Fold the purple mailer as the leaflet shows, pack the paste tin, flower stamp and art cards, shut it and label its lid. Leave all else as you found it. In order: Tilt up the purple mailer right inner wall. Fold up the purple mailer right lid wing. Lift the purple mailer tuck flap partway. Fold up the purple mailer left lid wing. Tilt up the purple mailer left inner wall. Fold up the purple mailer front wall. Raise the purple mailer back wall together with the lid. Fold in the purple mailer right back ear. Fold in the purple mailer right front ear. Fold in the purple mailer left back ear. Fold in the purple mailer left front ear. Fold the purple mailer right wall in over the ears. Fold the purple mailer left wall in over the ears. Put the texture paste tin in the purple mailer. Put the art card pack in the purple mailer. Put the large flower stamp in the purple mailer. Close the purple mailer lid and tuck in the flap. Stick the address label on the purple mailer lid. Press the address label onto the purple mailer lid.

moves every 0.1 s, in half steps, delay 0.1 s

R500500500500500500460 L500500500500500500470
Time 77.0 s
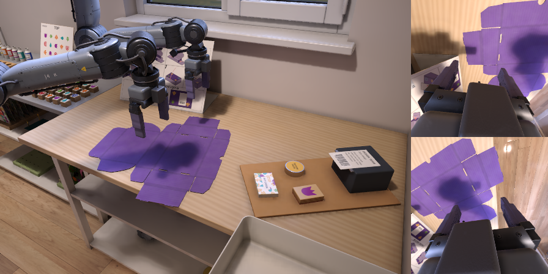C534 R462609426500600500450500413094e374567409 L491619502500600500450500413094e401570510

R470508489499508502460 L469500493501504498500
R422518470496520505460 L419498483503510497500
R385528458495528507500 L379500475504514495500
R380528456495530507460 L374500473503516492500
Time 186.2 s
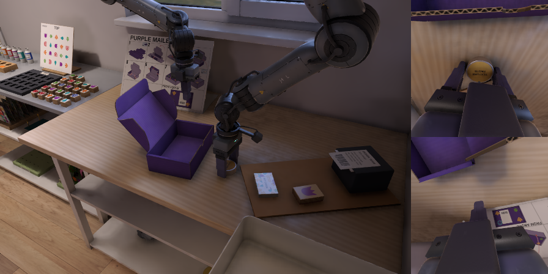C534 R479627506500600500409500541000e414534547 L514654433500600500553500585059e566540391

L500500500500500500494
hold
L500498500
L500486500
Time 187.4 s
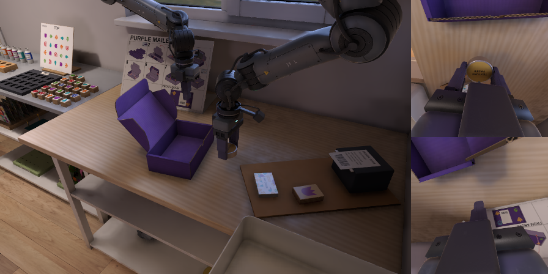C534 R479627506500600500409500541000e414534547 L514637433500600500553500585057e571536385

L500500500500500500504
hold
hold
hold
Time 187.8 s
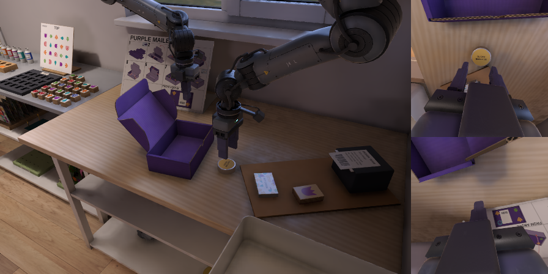C534 R479627506500600500409500541000e414534547 L514637433500600500553500585051e571536385

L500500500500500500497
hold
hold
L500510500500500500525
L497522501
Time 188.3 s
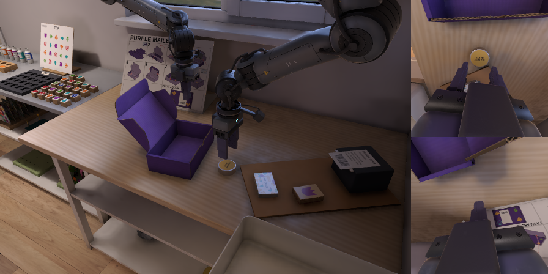C534 R479627506500600500409500541000e414534547 L514638433500600500553500585048e571536385

L495526502
L497526501
L497526501
L497524501
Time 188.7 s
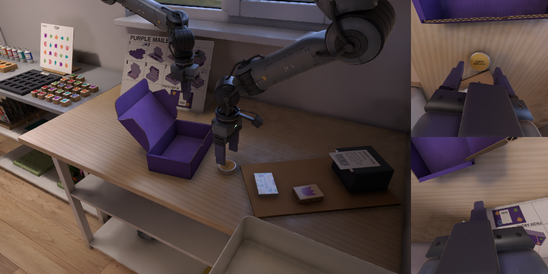C534 R479627506500600500409500541000e414534547 L514643433500600500553500585076e570537387

L497524501
L500526500
L497530501
L497534501
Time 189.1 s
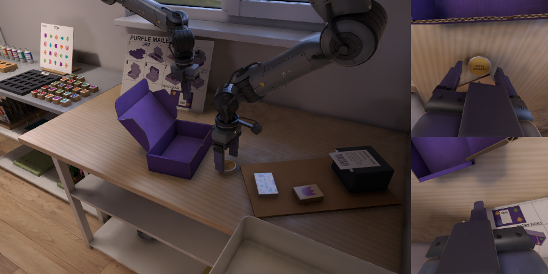C534 R479627506500600500409500541000e414534547 L513649434500600500553500585076e567539390

L500526500
L500516500
L501510498
hold
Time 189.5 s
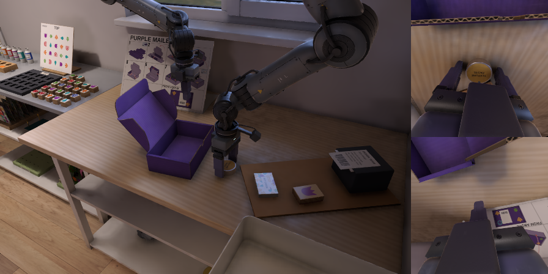C534 R479627506500600500409500541000e414534547 L513654434500600500553500585076e566541392

hold
L500500500500500500495
L500500500
hold
hold
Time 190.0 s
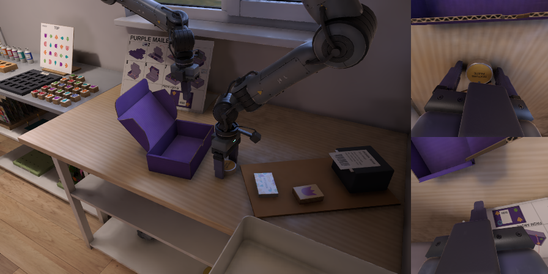C534 R479627506500600500409500541000e414534547 L513655434500600500553500585071e566541392

L500500500500500500495
hold
L500500500500500500495
hold
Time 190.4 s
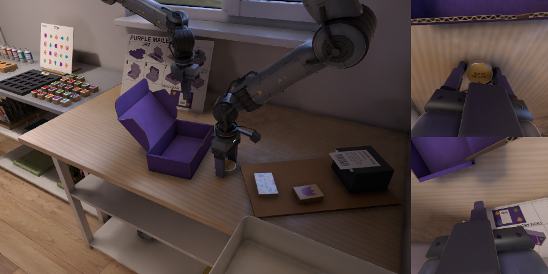C534 R479627506500600500409500541000e414534547 L513655434500600500553500585061e566541392

L500500500500500500495
hold
L500500500500500500495
hold
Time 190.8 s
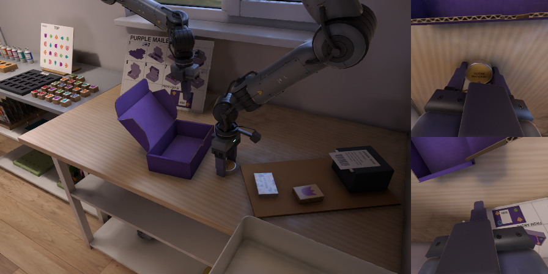C534 R479627506500600500409500541000e414534547 L513655434500600500553500585057e566541392

L500500500500500500495
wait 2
L500490500
L500478500
L500462500
L500448500
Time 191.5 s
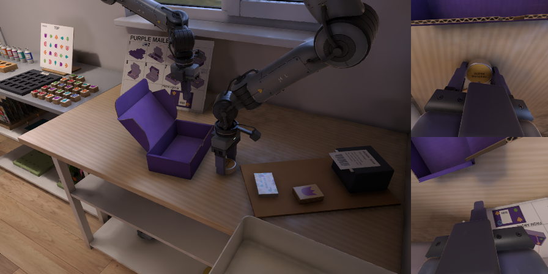C534 R479627506500600500409500541000e414534547 L513652434500600500553500585057e567540391

L502440501
L502444501
L500468500
hold
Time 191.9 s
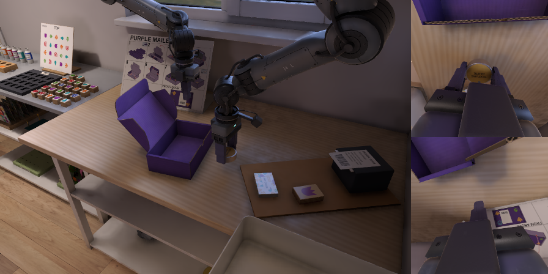C534 R479627506500600500409500541000e414534547 L513640434500600500553500585057e570537387

L500500500
hold
L500494500500504500500
L494470500500524500500
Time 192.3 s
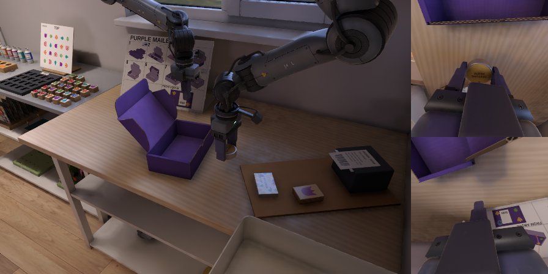C534 R479627506500600500409500541000e414534547 L513639434500600500554500584057e570537386

L485448501500544500500
L463456503500552500500
L442476509500554500500
L429490513500552500500
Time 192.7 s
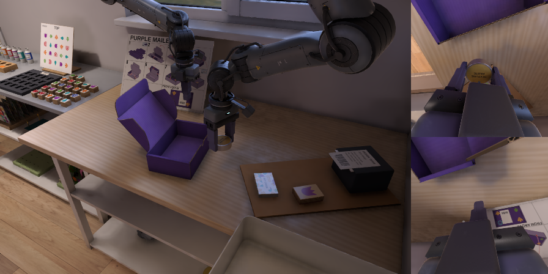C534 R480627506500600500409500541000e414534547 L508630434500600500578500563057e565538380

L428496512500552500500
L428498510501554498500
L428500510501554498500
L426500509500552500500
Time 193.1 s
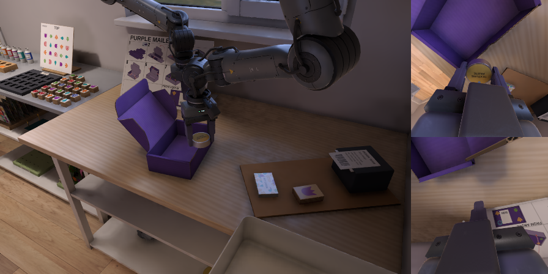C534 R479627506500600500409500541000e414534547 L490630437500600500598500521057e550547379

L428500510500550500500
L431510509500544500500
L439526510502534501500
L461546507502518501500
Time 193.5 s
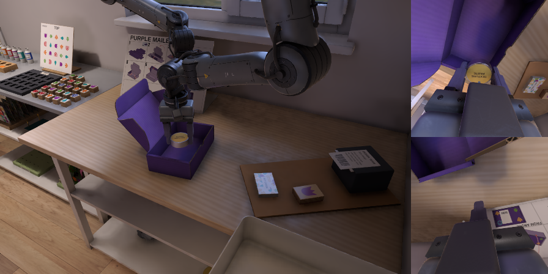C534 R479627506500600500409500541000e414534547 L476631439500600499600500491057e543550382

L482562504
L493568502
L497564501
L500554500
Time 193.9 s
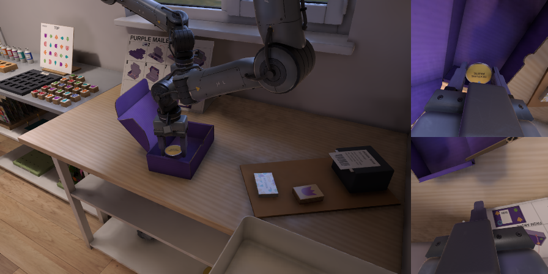C534 R479627506500600500409500541000e414534547 L472645440500600500599500486057e539553390

L503542499
L500528500
L500516500500500500511
hold
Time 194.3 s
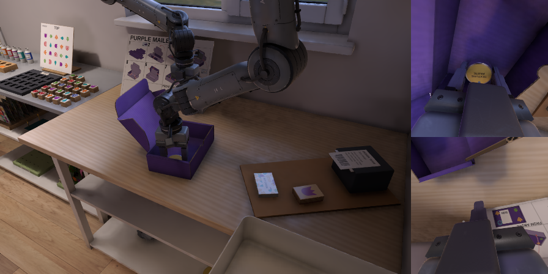C534 R479627506500600500409500541000e414534547 L472653440500600500599500486057e536554394

hold
L500500500
hold
hold
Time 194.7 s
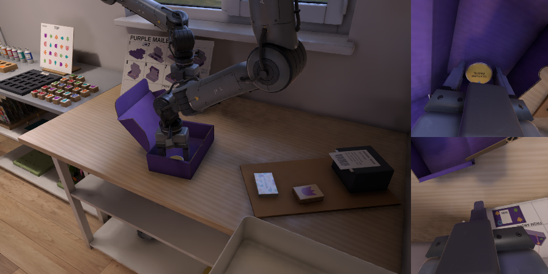C534 R479627506500600500409500541000e414534547 L472654440500600500599500486068e536554394

L500496500
L500478500
L501454498
L503426499e523492477
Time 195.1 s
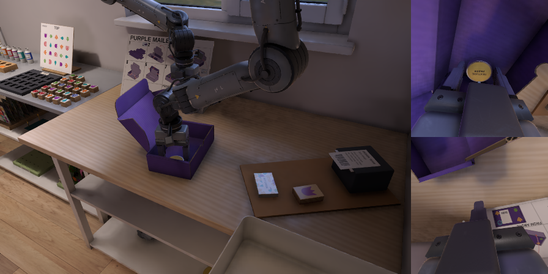C534 R479627506500600500409500541000e414534547 L472650440500600500599500486068e536553393

L508408496500500500512e525490466
L532414488e531484450
L558432476e538476435
L583464464e551466431
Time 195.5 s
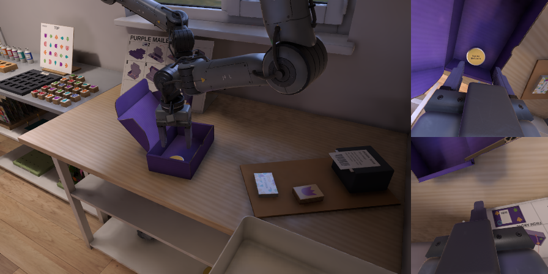C534 R479627506500600500409500541000e414534547 L477632438500600500599500486068e542551385

L599490457500498500500e558458434
L607500456500496500500e560450439
L607500456500492500500e558446445
L604500455500490500500
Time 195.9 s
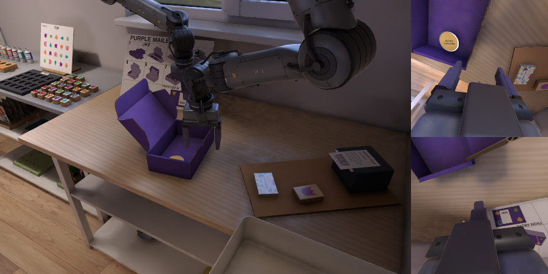C534 R479627506500600500409500541000e414534547 L498629429500600500599500488080e554542371

L606502455498492499500
L606502455498492499500
L604502455500490500500
L603508456500490500500
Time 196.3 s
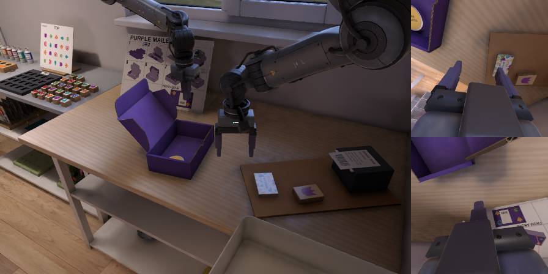C534 R479627506500600500409500541000e414534547 L524629417500600500600500497080e568525357

L595520460500492500500
L565554473500494500500
L533580486
L510558497500498500500
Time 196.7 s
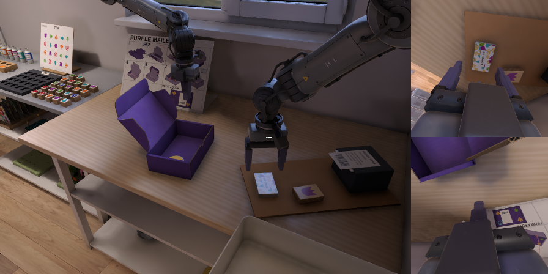C534 R479627506500600500409500541000e414534547 L539640411500600500600500501080e570522356

L503522499
hold
hold
hold
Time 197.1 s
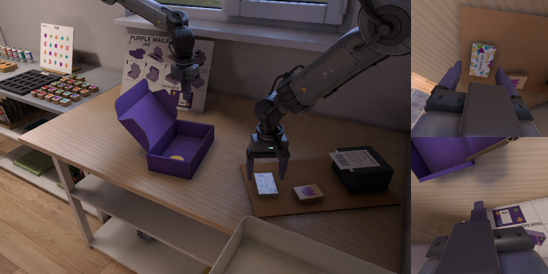C534 R479627506500600500409500541000e414534547 L539643411500600500600500502080e570523357

hold
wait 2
L504516501
L508532503500498500497
L503538503
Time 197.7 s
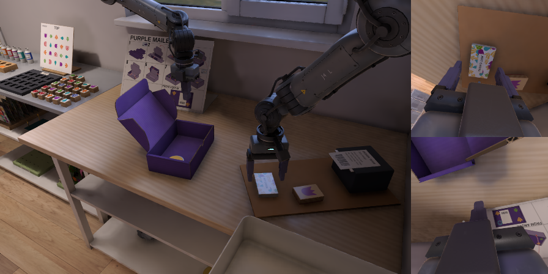C534 R479627506500600500409500541000e414534547 L540647411500600500600500502080e569525359

L502536501
L500526500500500500497
L500514500500500500497
hold
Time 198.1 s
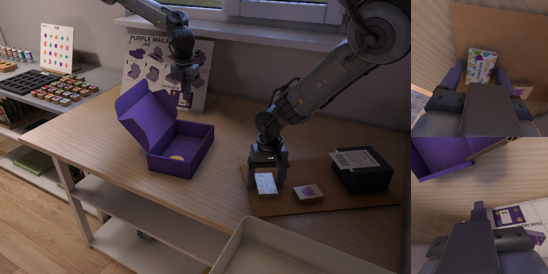C534 R479627506500600500409500541000e414534547 L540652412500600500600500503073e568528361

L499500497500500500496
hold
L500500500500500500497
hold
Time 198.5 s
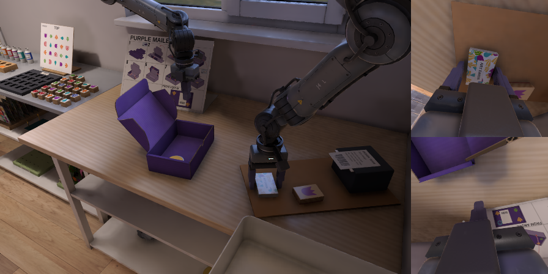C534 R479627506500600500409500541000e414534547 L540652411500600500600500503066e568528362

L500500500501500498497
hold
L501500498500500500497
hold
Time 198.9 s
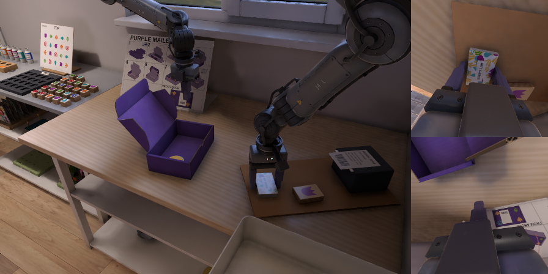C534 R479627506500600500409500541000e414534547 L540652411500600500600500503060e568528362

L502500501500500500497
hold
L500500500500500500497
hold
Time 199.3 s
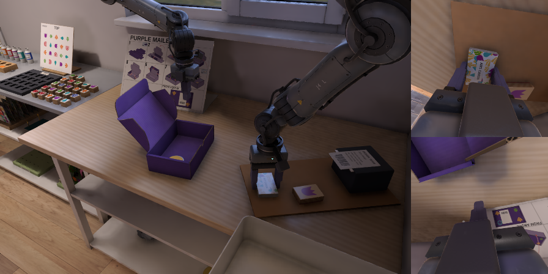C534 R479627506500600500409500541000e414534547 L540652411500600500600500503055e568528362

L500500500500500500497
hold
L500500500500500500497
L500500500500500500497
L500500500500500500497
L500498500500500500497
L500490500500500500497
L500480500500500500497
L500464500500500500497
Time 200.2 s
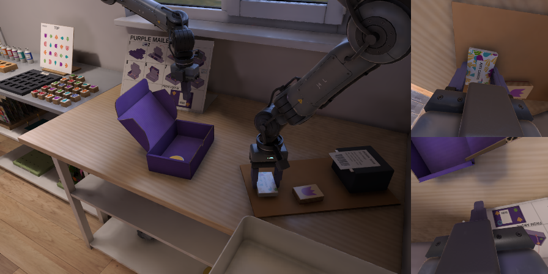C534 R479627506500600500409500541000e414534547 L540651411500600500600500503055e568527361

L499450502500500500497
L500444500500500500497
L500446500500500500497
L500468500500500500497
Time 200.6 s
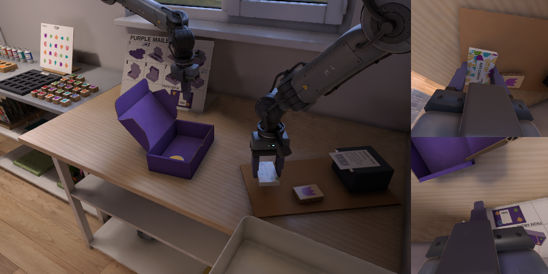C534 R479627506500600500409500541000e414534547 L540639411500600500600500503055e571521356

L500490500500500500497
L500500500500500500497
L500500500500500500497
L497494501500496500497
